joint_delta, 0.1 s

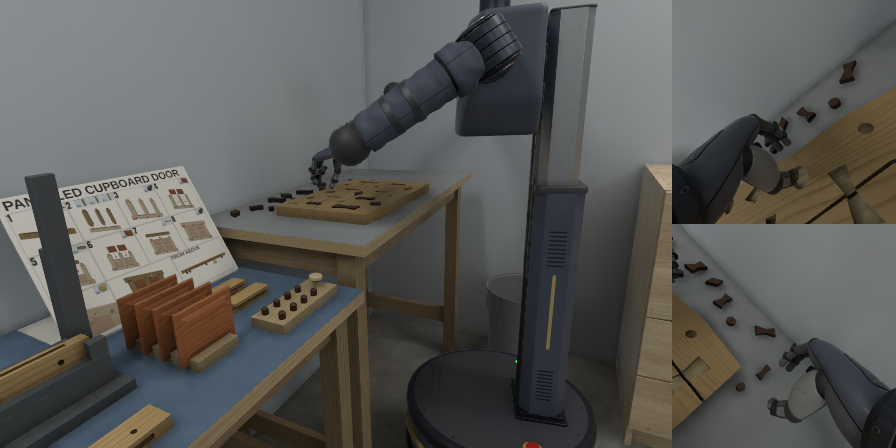R joints 83 88 -94 121 59 -51 44, 471 -386 972, 0 0 -100, 100 0 0, 50, tips 15 14 124, 23 80 125, 6 79 125, -10 40 66, -21 39 60. L joints 57 11 -82 98 10 -78 73, 538 -89 898, 23 -5 -97, -94 24 -23, 36, tips 15 -21 125, 24 -72 125, 6 -72 125, -10 -40 66, -22 -39 60. Torso joints 724. Base. Camera 92 1173 1133, 30 -91 -27, -95 -30 -5

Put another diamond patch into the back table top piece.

R500499500499500500500500t500501500i500500500m500500500r500500501l500500500 L489498494480481523505499t500500500i500501500m501501500r500500500l500500500 B500500500
